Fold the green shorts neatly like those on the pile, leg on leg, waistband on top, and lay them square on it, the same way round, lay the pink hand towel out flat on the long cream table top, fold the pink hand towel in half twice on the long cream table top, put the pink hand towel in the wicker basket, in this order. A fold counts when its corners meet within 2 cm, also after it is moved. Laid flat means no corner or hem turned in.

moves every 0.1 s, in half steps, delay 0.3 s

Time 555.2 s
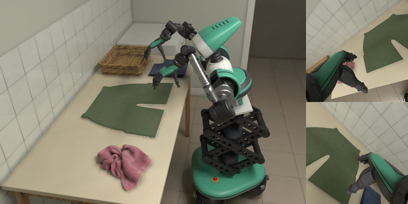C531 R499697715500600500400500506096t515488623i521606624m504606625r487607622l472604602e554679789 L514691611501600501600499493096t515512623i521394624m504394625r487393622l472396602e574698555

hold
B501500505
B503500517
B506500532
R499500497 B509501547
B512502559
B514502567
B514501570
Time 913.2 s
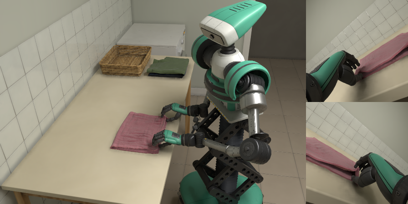C531 R511754629429569512433428519030t515525624i521570626m504569625r488567622l472570610e590727699 L500754573430569519569572489029t515476624i521430626m504433624r488432622l472431609e597708497

Rt501517497i500493500m500497500 Lt500499500i500501500
Rt503530490i500484498m500491498
Rt504538482i500477495m501487497
Rt499485503i500500501m500498501
Rt498472509i500507503
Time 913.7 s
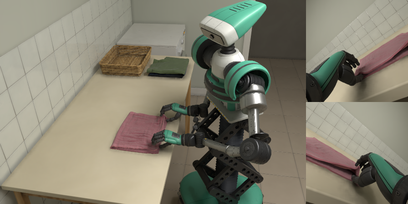C531 R511754629429569512433428519026t516533623i521573624m504574624r487570622l473572609e590727699 L500754573430569519569572489032t515477625i521430626m504430625r487429621l473427609e597708497

Rt498466509i500507503
Rt499487502i500503501
Rt500499500
Ri500499499
hold
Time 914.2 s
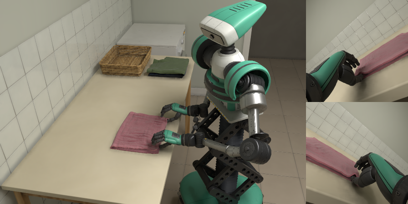C531 R511754629429569512433428519034t515521625i521571626m504570625r487570622l473572609e590727699 L500754573430569519569572489032t515476625i521430626m504430625r487429621l473427609e597708497

hold
Re490498505
Re473500509
Re462502511
R502500501e468502511 L503500499
R504498500 L505498498
R509498499 L510496497
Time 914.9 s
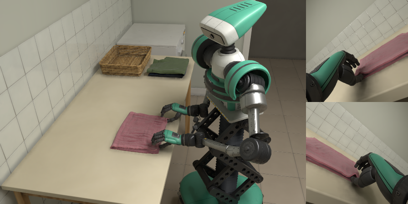C531 R511754629429569512433428519032t515523625i521570625m504570625r487570622l473572609e587727700 L500754573430569519569572489032t515476625i521430626m504430625r487429621l473427609e597708497

R514498497 L515496499
R517496496500498500500 L518496498
R518494496 L521494495
R520494497 L524494494
R523494496 L525494497
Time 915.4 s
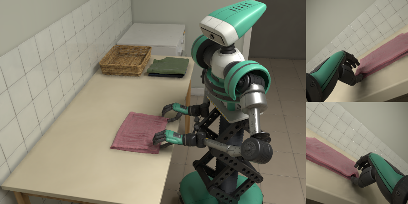C531 R513754629429569512433428519032t515523625i521570625m504570625r487570622l473572609e584727701 L502754573430569519569572489032t515476625i521430626m504430625r487429621l473427609e598707496

R521494495 L523496496
R518496496 L520496497
R514498497 L517496496
R510498497 L511496498
R507498498 L507498498
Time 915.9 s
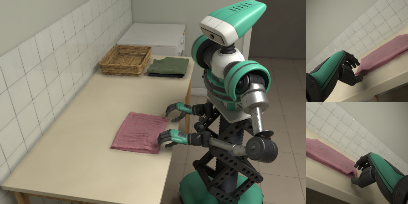C531 R518752628429569512433428518032t515523625i521570625m504570625r487570622l473572609e587726701 L508752572430569519569572489032t515476625i521430626m504430625r487429621l473427609e602704494

hold
hold
hold
R497490501t500495499i500505500m500505500r500505500l500505500 L500494500t500505500i500495500m500496500r500496500l500495500
R496478500499500502500r500506500l500506500 L499486502499496497500m500495500r500495500
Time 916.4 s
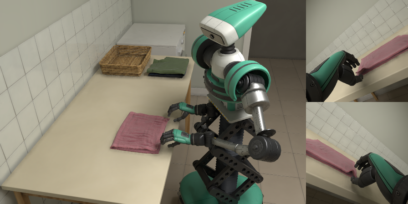C531 R521752627429569512433428518032t515523625i521570625m504570625r487570622l473572609e588726701 L511752571430569519569572489032t515476625i521430626m504430625r487429621l473427609e604703493

R488468498t500496500 L497476501498492493500
R480464497499498502500 L496470500499490491500
R468468494500496500500 L494470500500484489500
R457476490499492497500 L492472499499478485500
R445482486498488495500 L492476499501476481500e473514509
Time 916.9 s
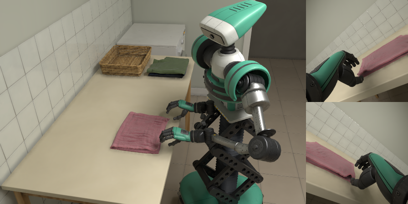C531 R519747627428569511433428518041t515519624i521575625m504575625r487576622l472578609e588726701 L510748571432572515571569491041t515481625i521425626m504425625r487425621l473423609e604702493

R439488481498486495500 L491480501503476482500
R436492478498486495500e456506498 L489486500502478484500
R434494477498486493500 L487488500501480485500
R436496476498484493500 L488490498501480485500
R443498474499482491500 L490496498503478486500
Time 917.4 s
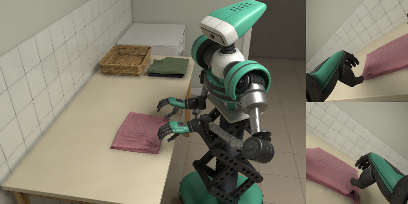C531 R505742623430571504430430513041t515518624i521575625m504575625r487576622l472578609e581727701 L509742570442581504581558507042t515481625i521425626m504425625r487424621l473423609e599705495

R449498477500478489500 L490496498504478489500
R453498476502474488500 L492498499506478489500
R456498475503474486500 L490498498508478490500
R453500472503472486500e443490509 L491500496509478488500
R450500468503472486500e437486504 L491498496507478488500
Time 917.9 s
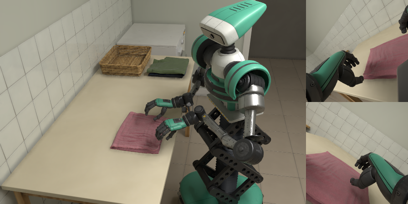C531 R490741616437577492423437500041t515518624i521575625m504575625r487576622l472578609e570728700 L506741570453588496585547525042t515481625i521425626m504425625r487424621l473423609e592712501

R449500466504472484500 L489498496506478489500
R447500465504472484500 L488498498506478489500e471514525
R448502463503472486500 L491500496506478489500
R449500464501472485500 L489498496508478490500
R451502465502472484500 L488498498508478490500
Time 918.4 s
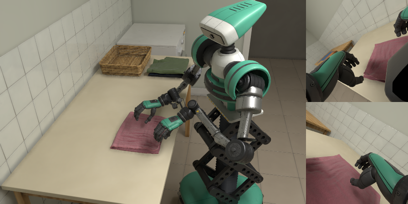C531 R477741607451585481418448477041t515518624i521575625m504575625r487576622l472578609e555726701 L504741569464593494582535545042t515481625i521425626m504425625r487424621l473423609e585718508

R455502466504472484500 L490500498507478488500
R459502467503474486500 L490500498507478488500
R464502471503474486500 L490498498508480490500
R467504473505472487500 L490498498507480492500
R471504476509472488500 L490500498507478494500
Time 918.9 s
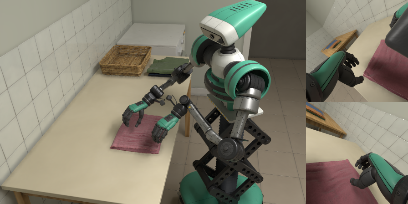C531 R464742597470591473420460455041t515518624i521575625m504575625r487576622l472578609e537720698 L501741568475597494574523563042t515481625i521425626m504425625r487424621l473423609e578722516

R474504478512474492500 L492502499507480494500
R476504478514474492500 L491504501508480496500
R476506478514472492500 L493506502508480496500e506528552
R476506478514472492500 L494508500508480496500e522540572
R478506479514474492500 L494510500508480496500e524538578
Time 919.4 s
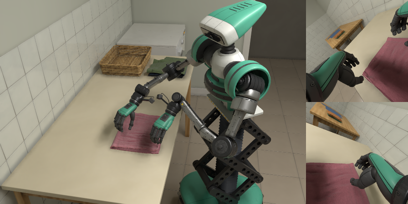C531 R456743589488596476432474431041t515518624i521575625m504575625r487576622l472578609e521710691 L498741568483599498560512579042t515481625i521425626m504425625r487424621l473423609e573725526

R480506480514474492500 L494510500506480496500e516526570
R480510480512474492500 L494512500506480496500e510518564
R482508480512474492500 L492512499508480496500e506512558
R483510483514474492500 L494514500508480496500e504508553
R485510484514474492500 L493514502508480496500e501504548
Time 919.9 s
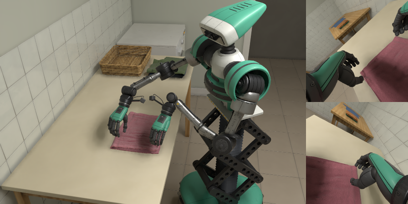C531 R450745584500599486450488414041t515518624i521575625m504575625r487576622l472578609e512704679 L496744568487599502545504589042t515481625i521425626m504425625r487424621l473423609e577734545

R487510482514474492500 L493514502506480496500e499500542
R490508486511476493500 L494514500505484498500e497500535
R493508489510480495500 L496512500505486498500e498500529
R496508492508486496500 L497508501505490498500e497498520
R498502495505490498500 L497502501503492499500e497498514
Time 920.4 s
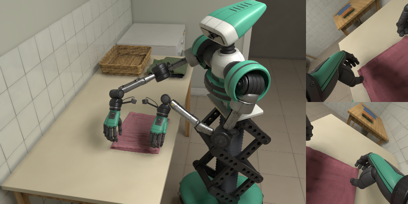C531 R447748580509600498470501405041t515518624i521575625m504575625r487576622l472578609e507699665 L495747569490599507529497596042t515481625i521425626m504425625r487424621l473423609e578735555

hold
L500500500
hold
hold
R501504498 L500502500
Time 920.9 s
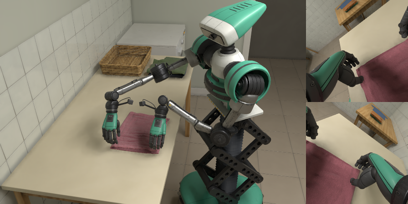C531 R446749579512599504480507402041t515518624i521575625m504575625r487576622l472578609e505695656 L494749569491599509522493597042t515481625i521425626m504425625r487424621l473423609e577734560

R499506497 L500506500e499500491
R497510497 L499510497e499500485
R495514496 L498512495e500500483
R495518496 L500518496e502500484
R498520495 L501520498e504502484
R499520497 L501520498e502502484
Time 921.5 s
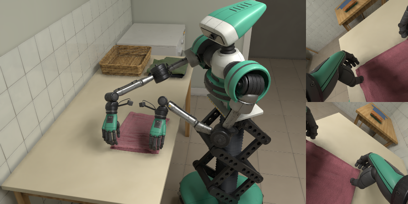C531 R445751579512599504480507402041t515518624i521575625m504575625r487576622l472578609e505695655 L494751568491599509522494597042t515481625i521425626m504425625r487424621l473423609e577734559

R500518500 L501516498e501500485
R500512500 L500512500e502500490
R500508500 L500508500
L500504500
hold
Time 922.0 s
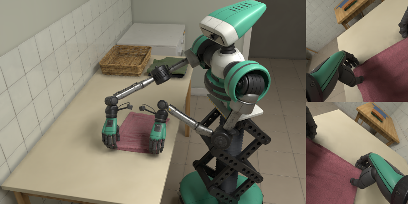C531 R445756578512599504480507402041t515518624i521575625m504575625r487576622l472578609e506696651 L494756568491599509522493597042t515481625i521425626m504425625r487424621l473423609e577735555

Rm500501501
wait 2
R500502500 L500502500
R500504500 L500504500
R502504501 L500506500
R502504501 L500506500
L500506500
